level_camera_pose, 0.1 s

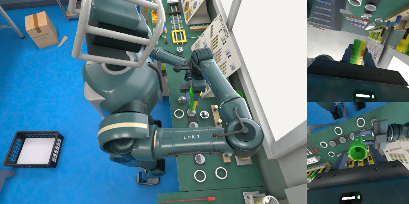R 135 714 476, 1 100 1, 3 -1 100, 66. L 136 837 478, -3 21 -98, 100 0 -3, 31. Base. Camera 1007, -6 86 51, 100 7 0
R534679369501600501503499600066 L534709370497521402600500497031 B500500500

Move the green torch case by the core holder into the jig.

R534680369501600501503499600048 L534709370497521402600500497023
